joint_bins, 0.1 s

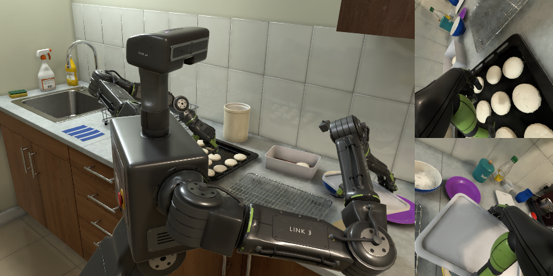R joints 77 29 -56 99 47 -100 56, 557 -123 1073, 1 -1 -100, 100 -5 1, 96, tips 16 -26 115, 22 120 116, 4 120 118, -12 120 115, -28 112 97. L joints 56 112 -75 115 121 -36 -66, 334 469 954, 20 18 -96, -66 75 0, 38, tips 15 -11 114, 15 -83 115, 6 -44 74, -10 -41 66, -21 -39 59. Torso joints 428. Base. Camera -145 -723 1575, 35 85 -40, 93 -36 3

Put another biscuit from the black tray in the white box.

128 128 128 128 128 128 128 255 128 128 128 128 128 128 128 128 128 128 128 128 128 128 128 128 127 125 127 128 131 127 100 128 128 128 128 128 128 128 128 128 128 128 128 128 128 128 128 128 128 128
